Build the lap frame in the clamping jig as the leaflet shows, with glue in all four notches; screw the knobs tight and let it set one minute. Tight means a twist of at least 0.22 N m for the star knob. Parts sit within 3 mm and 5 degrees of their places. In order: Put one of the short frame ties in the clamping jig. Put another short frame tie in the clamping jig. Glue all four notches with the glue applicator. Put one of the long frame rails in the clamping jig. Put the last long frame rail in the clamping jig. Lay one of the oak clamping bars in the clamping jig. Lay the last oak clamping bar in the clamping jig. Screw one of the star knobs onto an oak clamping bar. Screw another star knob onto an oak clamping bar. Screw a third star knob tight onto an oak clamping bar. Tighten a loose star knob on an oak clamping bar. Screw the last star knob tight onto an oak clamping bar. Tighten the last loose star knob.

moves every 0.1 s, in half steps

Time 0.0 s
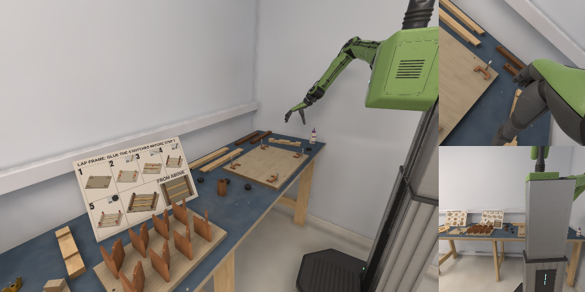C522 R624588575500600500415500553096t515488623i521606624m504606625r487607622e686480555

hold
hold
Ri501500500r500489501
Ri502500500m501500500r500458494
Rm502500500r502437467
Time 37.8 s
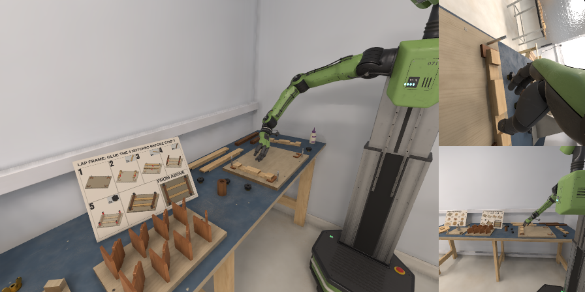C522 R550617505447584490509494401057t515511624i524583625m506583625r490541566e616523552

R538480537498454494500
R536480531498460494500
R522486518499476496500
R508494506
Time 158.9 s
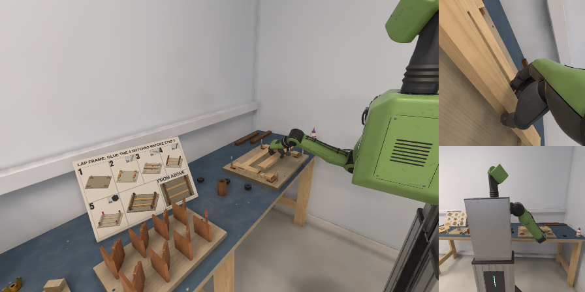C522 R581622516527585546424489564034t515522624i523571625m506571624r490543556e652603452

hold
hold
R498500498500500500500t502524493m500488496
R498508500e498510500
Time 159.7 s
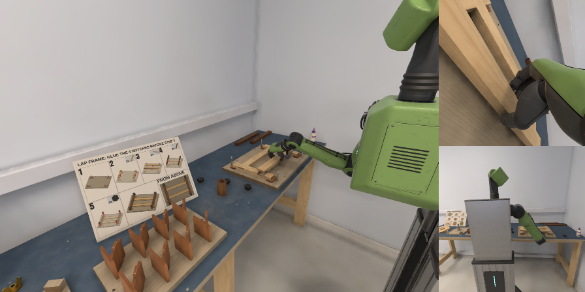C522 R581626516527585546424490564034t515522624i523571625m506571624r490543556e652608452

hold
hold
hold
R498486500502500498500
R496472503501500494500
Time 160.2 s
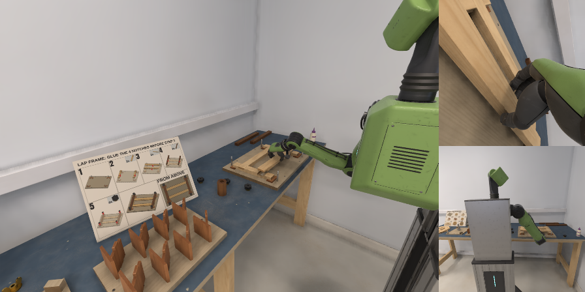C522 R581625516527585546424490564034t515522624i523571625m506571624r490543556e651608452

R496476501
hold
hold
hold
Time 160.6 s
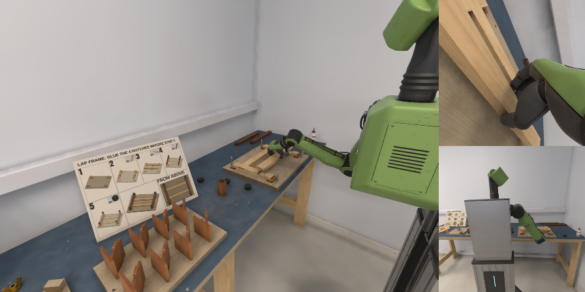C522 R580622516529584546423491564034t515522624i523571625m506571624r490543556e649608453

R500498500
hold
R500508500e500510500
R500522500e500522500
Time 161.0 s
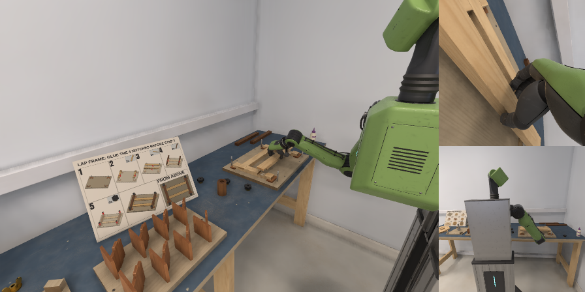C522 R580624516529584546423492564034t515522624i523571625m506571624r490543556e649608453

R500528500e500530500
R500522498e498526500
hold
hold
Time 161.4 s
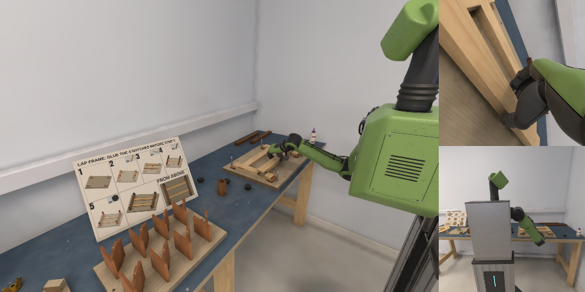C522 R580627516529584546423491564034t515522624i523571625m506571624r490543556e649613453

hold
R500500500
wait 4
R500502500
R500506502
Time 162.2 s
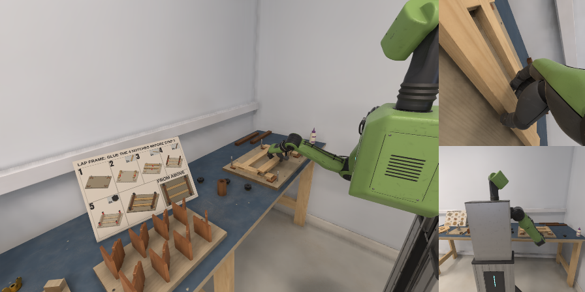C522 R580628516529584546423491564034t515522624i523571625m506571624r490543556e649613453

R505506503
R507506505
R507508505500500500500
R505508503
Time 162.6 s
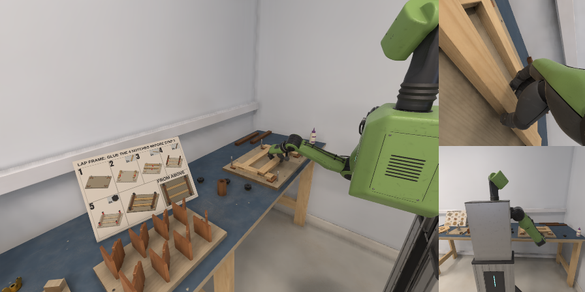C522 R581629517529584546423491564034t515522624i523571625m506571624r490543556e651612453

R504502497
R505500495
R505500495
R505500495
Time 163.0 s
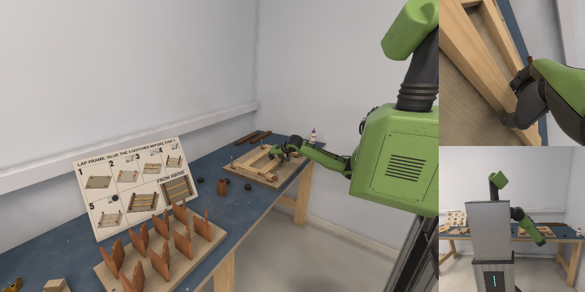C522 R582629516529584546423491564034t515522624i524571625m506571624r490543556e652612453

R503500495500500500500
R503500495
R502500498497502496500
R500500498497502494500
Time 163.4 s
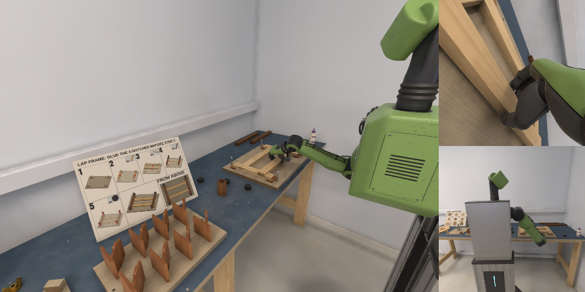C522 R582630516530584545424493564034t515522624i524572625m506572625r490543556e652612453

R498502498495500493500
R496502501495502491500
R496500501495502491500
R494498501497500494500
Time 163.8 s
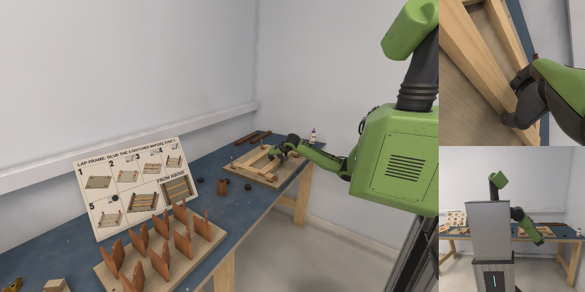C522 R582630516535584542424499565034t515522624i524571625m506572625r490543556e647613453

hold
hold
R500500498
R502502498502498500500
R502504498
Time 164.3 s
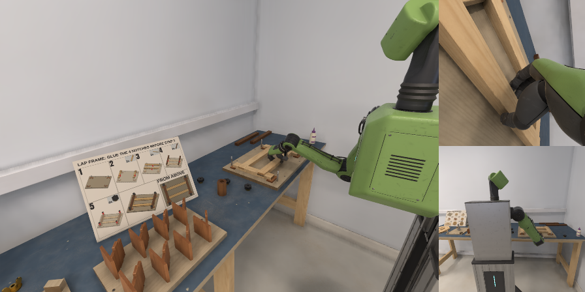C522 R582630516535583542424500564034t515522624i524571625m506572625r490543556e647614453

R500504500
R500508500500498500500
R500510500
R500506498
